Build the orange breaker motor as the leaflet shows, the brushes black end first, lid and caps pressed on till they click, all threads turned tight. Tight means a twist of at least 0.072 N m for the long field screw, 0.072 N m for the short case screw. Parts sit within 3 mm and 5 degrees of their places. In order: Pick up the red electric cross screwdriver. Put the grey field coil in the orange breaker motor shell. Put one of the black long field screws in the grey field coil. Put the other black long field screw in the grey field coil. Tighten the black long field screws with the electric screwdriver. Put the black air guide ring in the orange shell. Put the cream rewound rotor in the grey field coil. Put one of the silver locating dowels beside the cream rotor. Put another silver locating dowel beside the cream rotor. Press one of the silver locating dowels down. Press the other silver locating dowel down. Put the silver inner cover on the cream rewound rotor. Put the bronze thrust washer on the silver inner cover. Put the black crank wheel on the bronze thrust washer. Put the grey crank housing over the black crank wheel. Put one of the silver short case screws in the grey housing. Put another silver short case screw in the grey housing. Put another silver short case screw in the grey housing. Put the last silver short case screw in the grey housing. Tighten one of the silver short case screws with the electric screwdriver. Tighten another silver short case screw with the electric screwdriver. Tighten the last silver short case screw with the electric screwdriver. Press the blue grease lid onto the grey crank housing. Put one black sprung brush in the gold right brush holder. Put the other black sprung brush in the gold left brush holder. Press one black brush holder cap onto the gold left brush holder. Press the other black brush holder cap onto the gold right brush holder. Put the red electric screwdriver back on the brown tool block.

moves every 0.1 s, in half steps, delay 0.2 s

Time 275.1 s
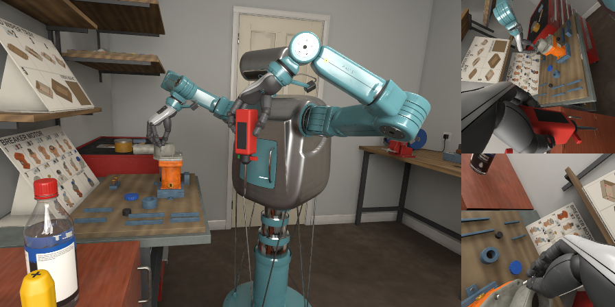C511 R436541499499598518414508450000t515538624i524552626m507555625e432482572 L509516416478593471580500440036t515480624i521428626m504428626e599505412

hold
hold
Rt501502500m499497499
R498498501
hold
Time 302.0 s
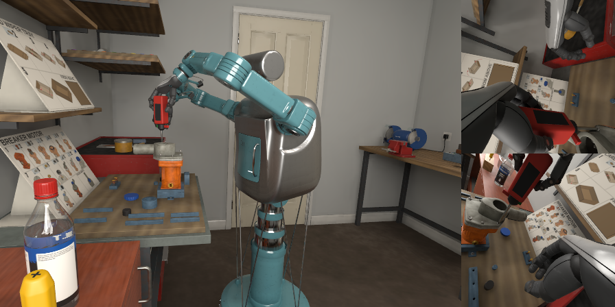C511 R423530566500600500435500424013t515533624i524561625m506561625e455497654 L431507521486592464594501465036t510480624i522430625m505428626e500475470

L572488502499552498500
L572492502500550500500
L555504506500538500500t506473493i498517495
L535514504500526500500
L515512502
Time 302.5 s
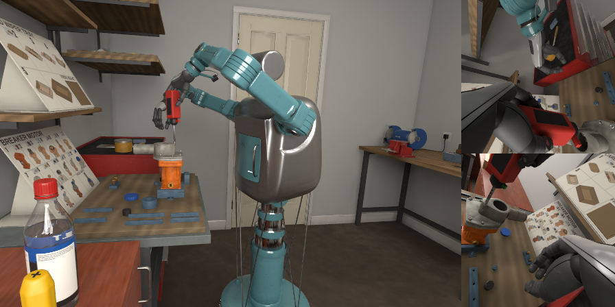C511 R423530566500600500435500424013t515533624i524561625m506561625e455497654 L447504523473592471574501433036t511480624i522429625m505428626e507478456

L506504501
hold
L501498502
Lt505472492
L502498503504500502500
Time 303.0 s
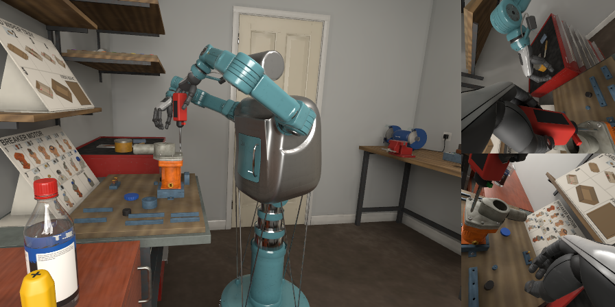C511 R423530566500600500435500424013t515533624i524561625m506561625e455497654 L450506523471592473569501427036t513480624i521429625m505429626e507479454

L506498506509502504500
hold
L503498501503500501500
hold
hold
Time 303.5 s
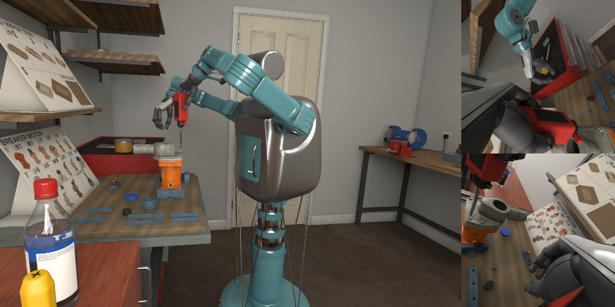C511 R423530566500600500435500424013t515533624i524561625m506561625e455497654 L450506524469592477568505427036t515480624i521429625m505429626e508481452

L499506494
L498512489
L497516492
L499516498
hold
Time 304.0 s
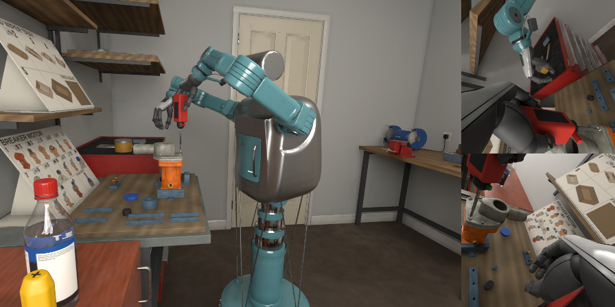C511 R423530566500600500435500424013t515533624i524561625m506561625e455497654 L450508523469592477568505427036t515480624i521429625m505429626e508482451

L502510499t503474493i500519495
hold
hold
hold
hold
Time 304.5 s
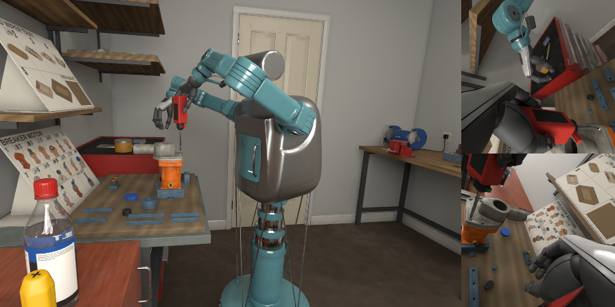C511 R423530566500600500435500424013t515533624i524561625m506561625e455497654 L450508523468592478568506427036t515480624i521429625m505429626e508483451

hold
L500510500
L500512500
hold
L499512498499500498500
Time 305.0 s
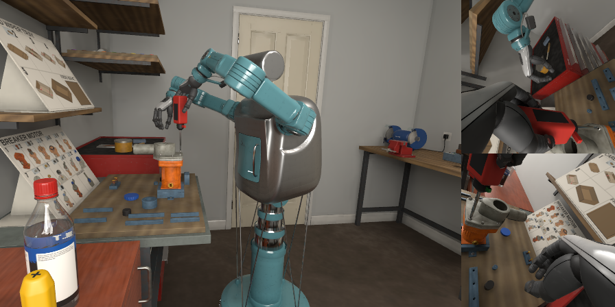C511 R423530566500600500435500424013t515533624i524561625m506561625e455497654 L450508523468592478568506427036t515480624i521429625m505429626e508483451

hold
Lt505474493
hold
L502512499
hold
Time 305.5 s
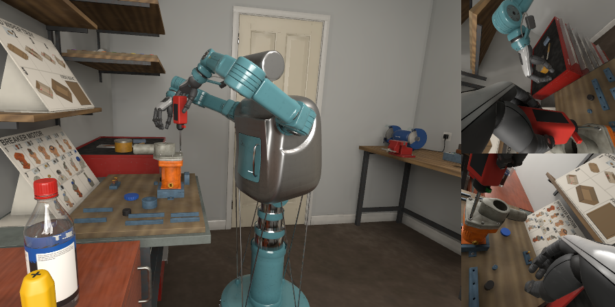C511 R423530566500600500435500424013t515533624i524561625m506561625e455497654 L450509523468592478568506427036t515480624i521429625m505429626e508483451

hold
L499512498
hold
hold
hold
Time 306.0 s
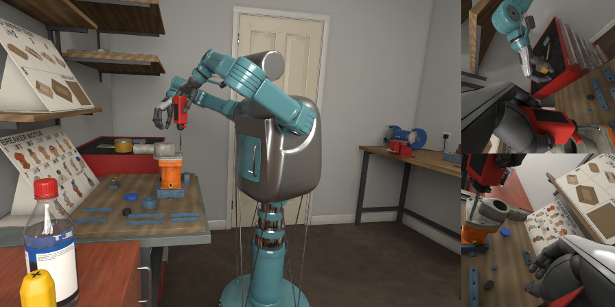C511 R423530566500600500435500424013t515533624i524561625m506561625e455497654 L450509523468592478568506427036t515480624i521429625m505429625e508483451

hold
hold
L500512500
hold
hold
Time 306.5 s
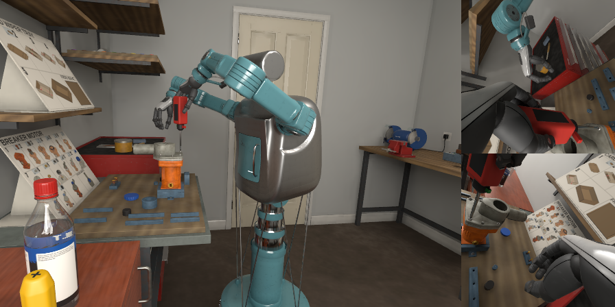C511 R423530566500600500435500424013t515533624i524561625m506561625e455497654 L450509523468592478568506427036t515480624i521429625m505429625e508483451

L499512498
hold
L499512498
hold
hold
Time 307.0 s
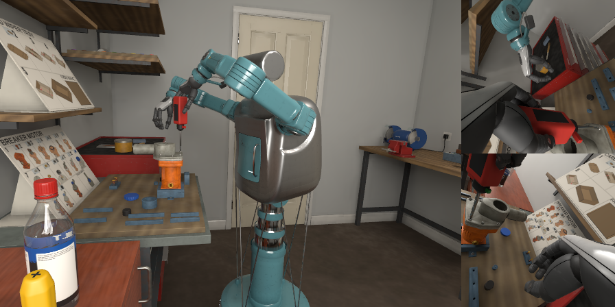C511 R423530566500600500435500424013t515533624i524561625m506561625e455497654 L450509523468592478568506427036t515480624i521429625m505429625e508483450

L500512500
hold
hold
L499512498
hold
